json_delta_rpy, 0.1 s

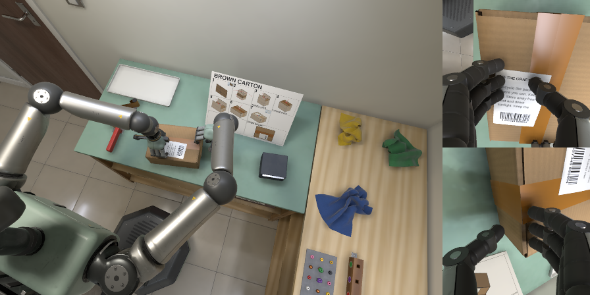R 632 -177 108, -15 48 -87, -26 83 50, 31, tips 0 -25 145, 23 23 146, 0 24 147, -23 23 146. L 509 -28 123, 0 -1 -100, 96 29 -1, 30, tips 0 25 145, 23 -23 147, 0 -22 147, -23 -23 147. Base. Camera 256 -444 1224, 31 15 -94, 42 -91 0

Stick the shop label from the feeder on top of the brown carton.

{"left": {"position": {"x": 1.9, "y": -10.6, "z": -1.0}, "grip": 0.27}}
